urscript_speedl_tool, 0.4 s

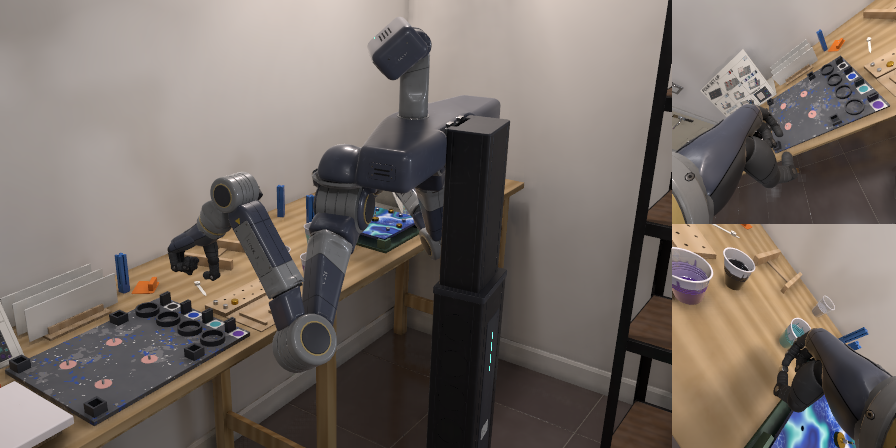R 42 863 2151, 0 100 0, -98 0 21, 2, tips 18 34 106, 18 57 109, 6 45 63, -10 42 56, -22 42 51. L -276 660 1388, 0 100 0, 88 0 -48, 15, tips 17 -26 107, 17 -68 108, 6 -44 74, -10 -40 66, -21 -39 60. Base. Camera 934, 0 36 93, 100 0 0

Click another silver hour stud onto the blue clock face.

speedl(in_tool([-0.187, -0.114, 0.026, 0.00, 0.01, 0.11]), a=5) # right
rq_move(255) # right
set_thumb([0.000, 0.000, 0.000]) # right
set_index([0.000, 0.000, 0.000]) # right
set_middle([0.000, 0.000, 0.000]) # right
set_ring([0.000, 0.000, 0.000]) # right
set_little([0.000, 0.000, 0.000]) # right
speedl(in_tool([0.001, 0.000, 0.000, 0.00, 0.00, 0.00]), a=5) # left
rq_move(215) # left
set_thumb([0.000, 0.000, 0.000]) # left
set_index([0.000, 0.000, 0.000]) # left
set_middle([0.000, 0.000, 0.000]) # left
set_ring([0.000, 0.000, 0.000]) # left
set_little([0.000, 0.000, 0.000]) # left
set_base([0.000, 0.000, 0.000])
